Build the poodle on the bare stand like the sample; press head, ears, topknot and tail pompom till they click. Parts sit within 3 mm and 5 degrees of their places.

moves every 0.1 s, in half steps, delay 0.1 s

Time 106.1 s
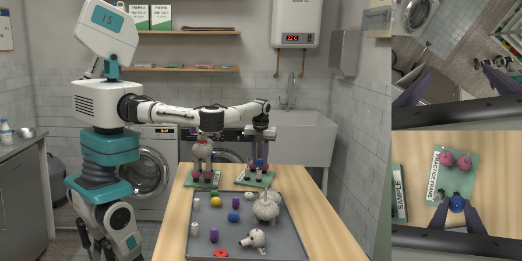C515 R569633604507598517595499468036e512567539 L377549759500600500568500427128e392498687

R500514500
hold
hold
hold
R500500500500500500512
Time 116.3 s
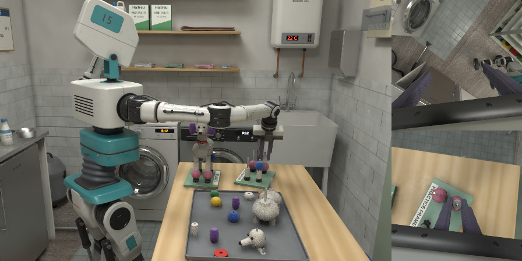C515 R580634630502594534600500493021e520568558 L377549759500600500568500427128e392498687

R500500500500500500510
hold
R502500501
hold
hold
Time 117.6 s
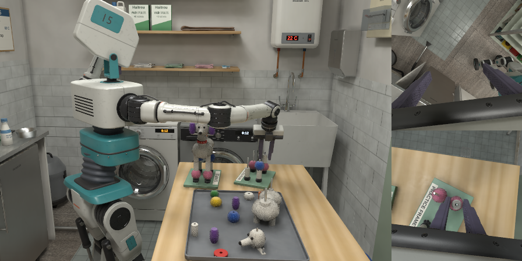C515 R580632630502594534600500493031e520567558 L378549759500600500568500427128e392498687

R496442492500498500500
R488450477500496500520
R477462453500496500500
R464472426502494501500e470488421
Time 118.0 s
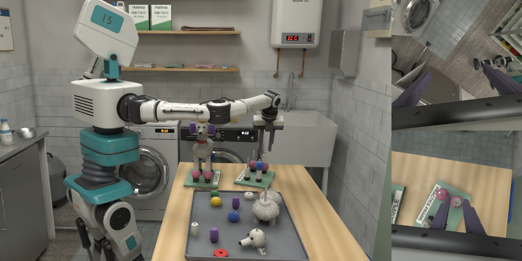C515 R578621626502594534600500495031e519564552 L378549759500600500568500427128e392498687

R453478403502492501500
R446484391502492501500
R445492387499492502500
R445500387499492502500
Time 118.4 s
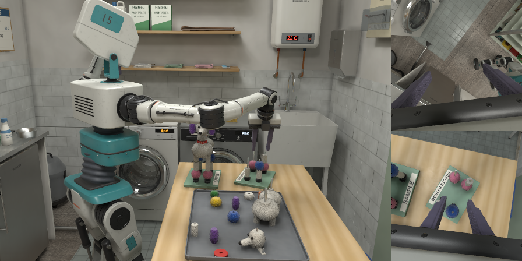C515 R568616605501593536600499500051e508564531 L377549759500600500568500427128e392498687

R445508387497490501500
R446516385497490501500
R447524387495492503500
R449530388493492502500e428514448
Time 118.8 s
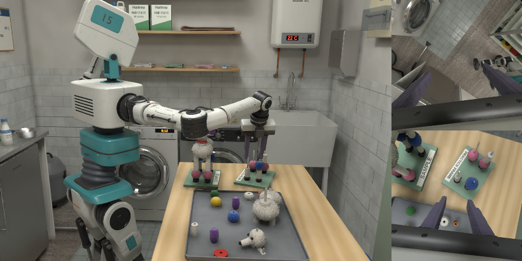C515 R556619580499594534600499506051e492567515 L377549759500600500568500427128e392498687

R450534386494492500500e427514452
R452536385492492500500e427512458
R452536385489492501500e433508466
R454536385489492501500e437510474
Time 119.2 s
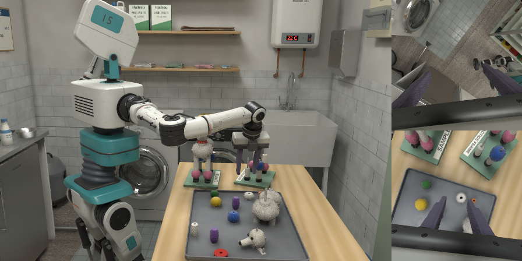C515 R545626555497596529599499512051e476570506 L377549759500600500568500427128e391498687

R458536386488494498500e440504477
R460538393488494498500e441504482
R465536405489494501500
R475530427492494500500
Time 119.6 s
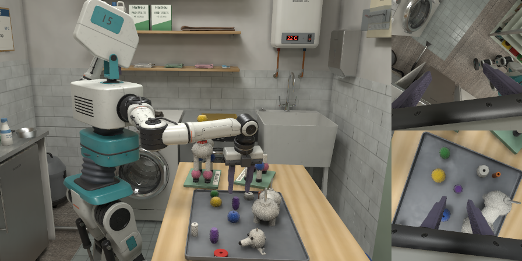C515 R536634531497598521598499517051e463571502 L377549759500600500568500427128e392498687

R482528450492496500500
R490520472
hold
R501502498
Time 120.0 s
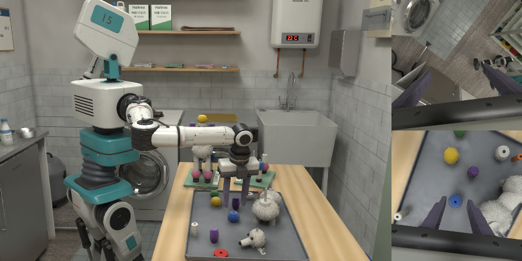C515 R532639521496598517598500520051e460571501 L377549759500600500568500427128e392498687

hold
hold
R499516502
R497534501
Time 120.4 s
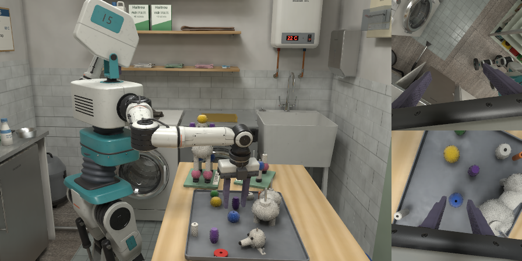C515 R533641521496598517598500520051e460571501 L377549759500600500568500427128e392498687

R500544500e496512501
R500546500e497514501
R500540500
R500528500498500499500
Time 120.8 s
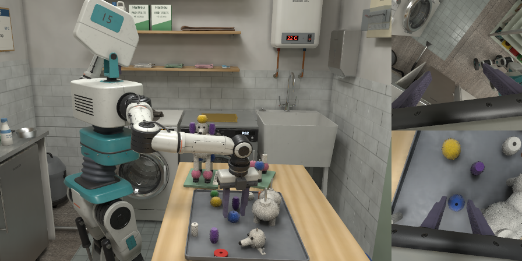C515 R532650521496598517598500520051e461573501 L377549759500600500568500427128e392497687

R500512500
R500502500
hold
R500500500500500500475
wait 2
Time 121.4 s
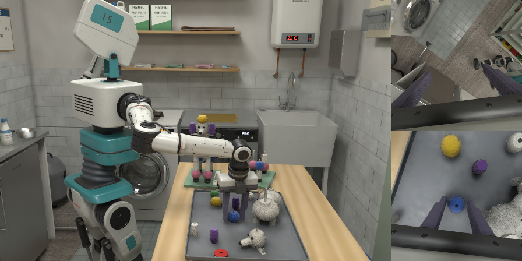C515 R532652521497599516598500520051e461573501 L377549759500600500568500427128e392497687

hold
hold
hold
hold
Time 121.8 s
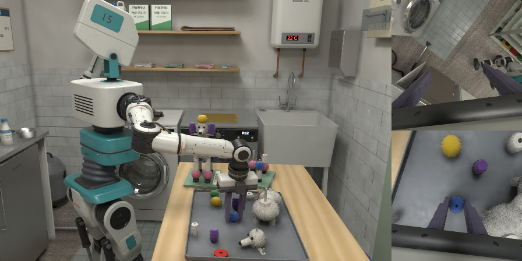C515 R532652521497599516598500520032e461573501 L377549759500600500568500427128e392497687

hold
hold
hold
R500478500
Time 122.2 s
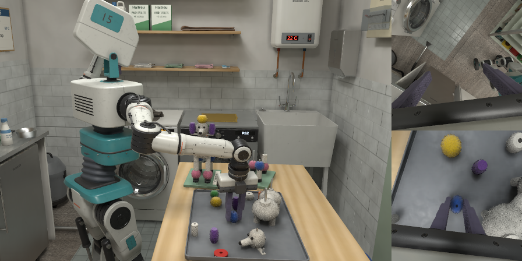C515 R532652521497599516598500520029e461573501 L377549759500600500568500427128e392497687

R500454500
R499442502502500501500e494496498
R500442508506498502500
R503448530515492505500
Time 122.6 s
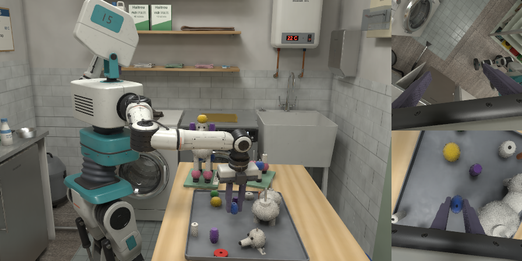C515 R532640522497598518598500520029e460572501 L377549759500600500568500427128e392498687

R505458556523486507500
R507466586531480508500
R510470608534478511500e550514516
R517472619534478513500
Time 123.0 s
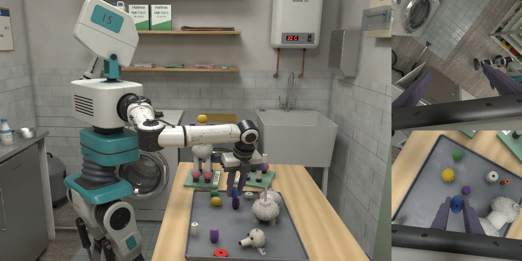C515 R534632539487592537594500533029e468573503 L377549759500600500568500427128e392498687

R526474619530478511500
R535480616520478508500
R545482610513480506500
R551484606504482501500
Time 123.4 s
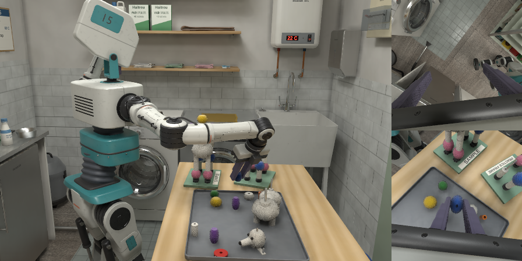C515 R541627565473583548587501549029e487570512 L377549759500600500568500427128e392498687

R552484602497484497500
R547480603488484490500
R541474603481486486500
R532466600475488480500
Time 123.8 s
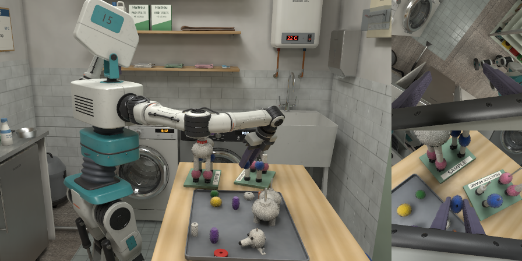C515 R551623587472588538581501559029e504566527 L378549759500600500568500427128e392498687

R525464596472488476500e549470570
R521474582474490477500e540466565
R517486566479494481500e531474556
R512506543484496484500
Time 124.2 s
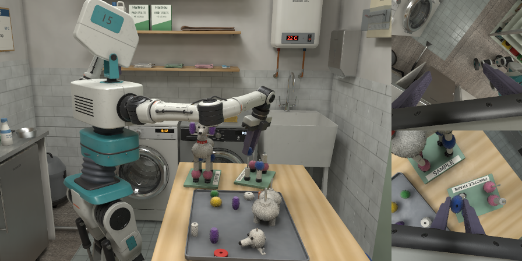C515 R556617606485597518576500565029e513559541 L377549759500600500568500427128e392498687

R505520523488496490500
R503516509
hold
hold
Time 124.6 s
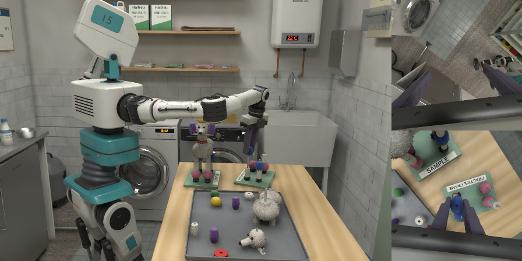C515 R557620609489599512575500566029e515559544 L378549759500600500568500427128e392498687

hold
R496510499
R496518499
R496520499
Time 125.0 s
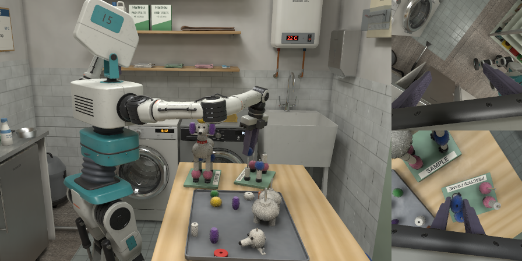C515 R556622609489599513575500566029e515560544 L377549759500600500568500427128e392498687

R498518499
R500522500501502498500
R500532500
R499550497
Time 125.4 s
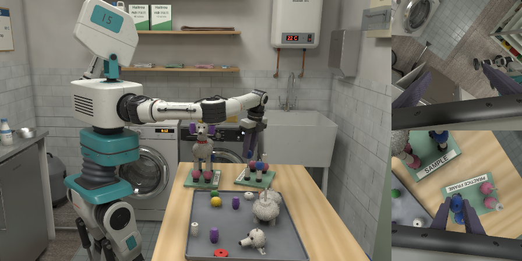C515 R556626609490599513576499565032e515561543 L377549759500600500568500427128e392498687

R498552499
R498536499
R498524499
R498514499
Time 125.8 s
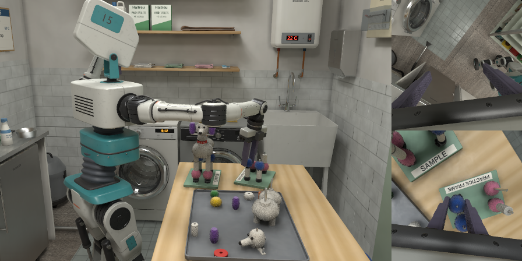C515 R557634609490599513576499565037e515563543 L377549759500600500568500427128e392498687

hold
hold
hold
R498500499499498502512
hold
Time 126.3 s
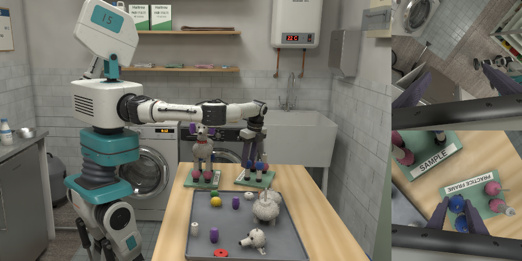C515 R556635609489599513575500566040e515563543 L377549759500600500568500427128e392498687

R497500501500500500500
hold
R500498500
R502494501
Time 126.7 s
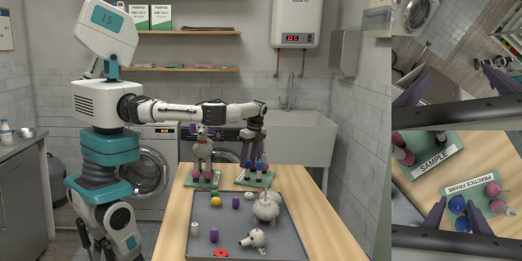C515 R556635609489599513575500566051e515563543 L377549759500600500568500427128e392498687

R502474501
R500454500
R499440497
R494440492500498500480
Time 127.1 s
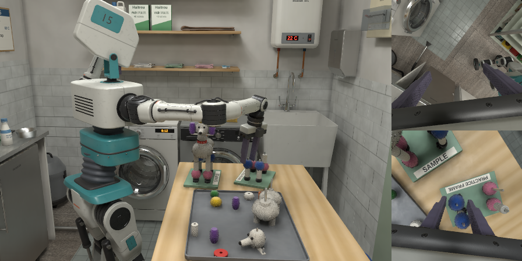C515 R556626609489599513575499566051e514561543 L377549759500600500568500427128e392498687

R485452474500496500500
R473470454499494502500
R456490432501494503500
R445508416501492503500
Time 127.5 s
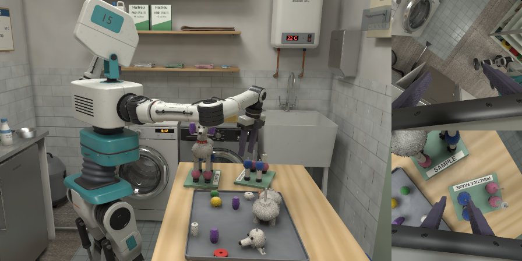C515 R550619599489598513573499568031e509562534 L378549759500600500568500427128e392498687

R438518403501492503500
R437522399501492504500
R435524398501492504500e419538431
R436522396503492505500e413542435
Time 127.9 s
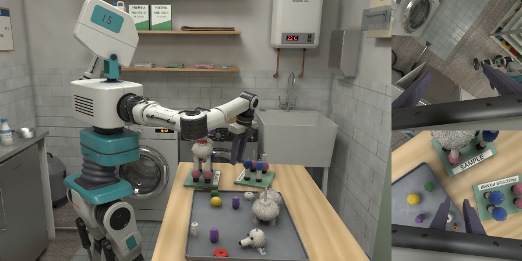C515 R537624577487598514569499573031e493569516 L377549759500600500568500427128e392498687

R436518396503492505500e410540445
R437516394503492505500e405514449
R438514397503492505500e403486455
R439512393501492504500e401456461
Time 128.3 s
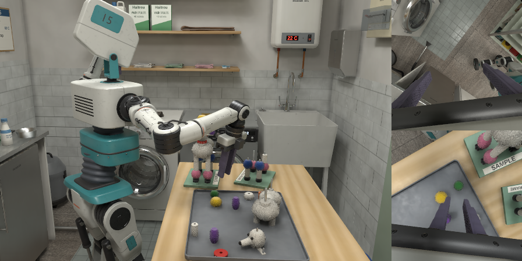C515 R523627554483597516564499577031e472573504 L378549759500600500568500427128e392498687

R442512392503492505500e408454471
R444512390502494507500e417458483
R448514392503494505500e428472490
R450518390503494505500e437478495
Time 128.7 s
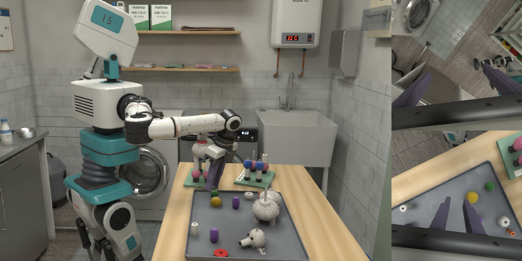C515 R511630531479596517560499580031e452565500 L377549759500600500568500427128e392498687

R452522391502494507500e454474498
R456522392502494507500e468476501
R461522402503494505500e475492500
R467522418501496504500
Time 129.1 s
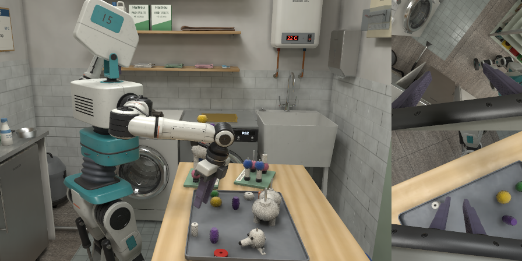C515 R501635508474595519557499582031e444561499 L377549759500600500568500427128e392498687

R476522444
R485522466499498502500
R495512484
R499504496
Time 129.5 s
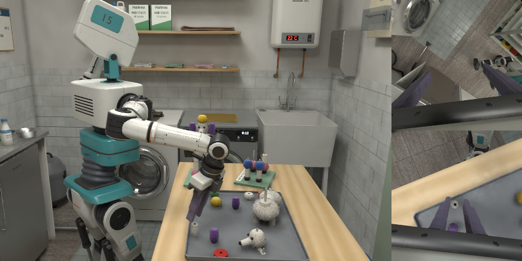C515 R497639499472594519556499583031e443562499 L377549759500600500568500427128e392498687

hold
R500500500
R501502498
R503514499
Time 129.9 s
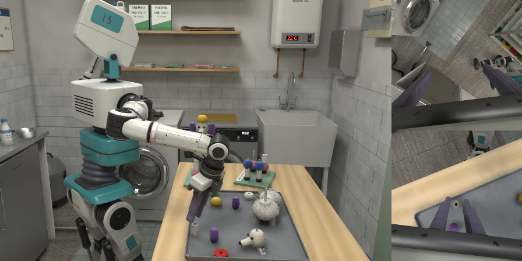C515 R497639499472594519556500583031e443562499 L377549759500600500568500427128e392498687

R504526499501498503500
R503536499
R503540499
R500532500
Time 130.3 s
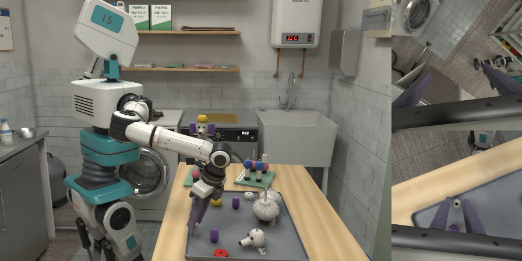C515 R498646498471594519555500583031e446564499 L378549759500600500568500427128e392498687

R500520500
R500510500
hold
hold
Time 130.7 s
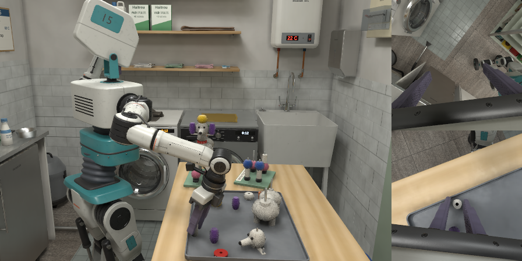C515 R498649498471594519555500583031e446565499 L377549759500600500568500427128e392498687

R500500500500500500480
hold
hold
hold
hold
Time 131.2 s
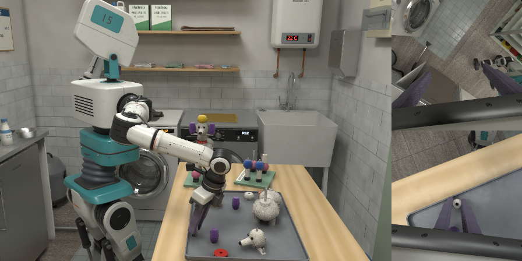C515 R498649498471594519555500583021e446565499 L377549759500600500568500427128e392498687

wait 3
R500474500e494496500
R499450502e489486501
R500442508499502502500e496480501
R502448521503504505500e502486501
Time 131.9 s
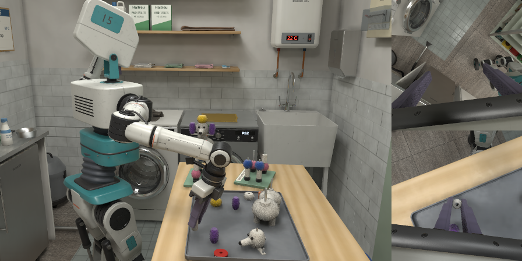C515 R498640499471594519556500583021e445562499 L377549759500600500568500427128e392498687

R507464550507506511500e518480502
R512484581512510516500e537478503
R516494610517514520500e551492503
R519496627519516521500
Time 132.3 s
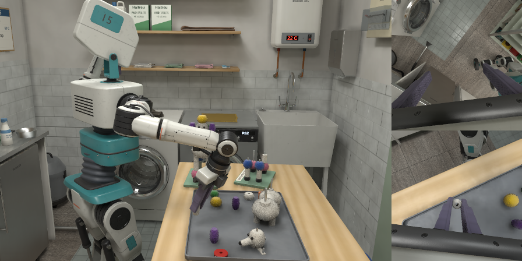C515 R500635516463588529562501579021e452559500 L377549759500600500568500427128e392498687

R523494633519516521500
R527492634517516518500
R535486630516516516500
R542478626515516513500e560522515
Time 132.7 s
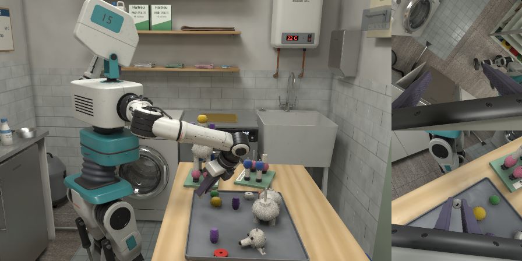C515 R506633545455578543570501571021e465561502 L378549759500600500568500427128e392498687

R552472621512516510500
R560466617509516505500
R565460613506514502500
R569456607504514501500
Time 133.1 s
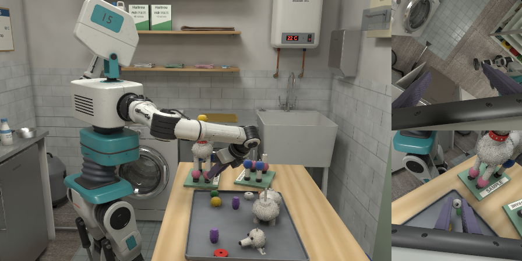C515 R518626570456573553577501563021e479564507 L377549759500600500568500427128e392497687

R572458604501514498500
R575462601495514494500
R577468602492512493500
R577474602488512490500
